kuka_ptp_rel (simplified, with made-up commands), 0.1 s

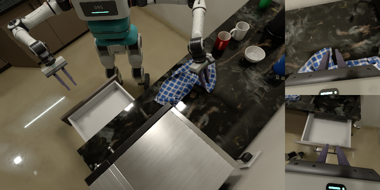R joints 80 55 -73 107 -96 70 7, 533 -175 1027, 35 36 -86, 71 -71 0, 34. L joints 111 79 -116 88 -109 69 58, 505 605 989, 32 33 -89, 71 -71 -1, 25. Torso joints 402. Camera 1028 339 1900, -44 -9 -89, -4 100 -9

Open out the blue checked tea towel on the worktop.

L: PTP_REL {A1 -2.22, A2 -0.60, A3 -0.54, A4 -2.22, A5 -0.19, A6 -3.68, A7 -0.32}
